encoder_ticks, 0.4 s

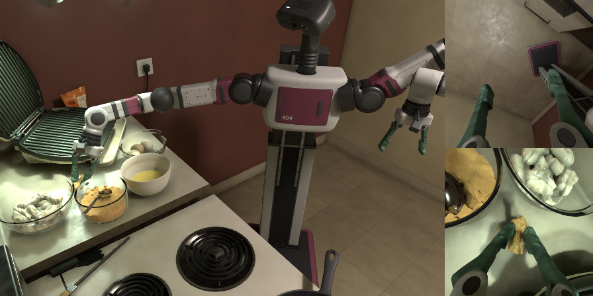R joints 10 80 34 -84 60 -51, 395 -705 95, 51 -20 -84, -14 -98 15, 18. L joints 6 130 126 -53 72 -150, 271 287 234, 0 0 -100, 0 -100 0, 100. Torso joints 735. Camera 1183 -135 775, -83 -11 -54, -14 99 1
2158,2963,2437,1088,2725,1462,18,2111,3531,3480,1448,2871,336,100,735

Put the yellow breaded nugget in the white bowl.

2116,3065,2501,1105,2850,1524,17,2111,3529,3479,1447,2872,336,100,735
